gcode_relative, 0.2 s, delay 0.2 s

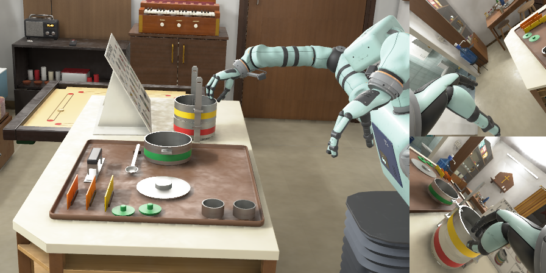R 613 -412 124, 34 13 -93, 86 35 36, 16, tips 13 25 104, 20 54 105, 5 54 106. L 387 429 268, 0 0 -100, -87 -50 0, 81, tips 13 10 103, 18 -89 104, 3 -90 105. Base. Camera 700 1485 640, -3 -95 -33, -100 1 5

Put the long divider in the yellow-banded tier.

T1 G91 G1 X-4.9 Y43.7 Z5.8 A-0.3 B2.2 C-2.8 S16.3
T2 G91 G1 X-0.1 Y0.4 Z-0.1
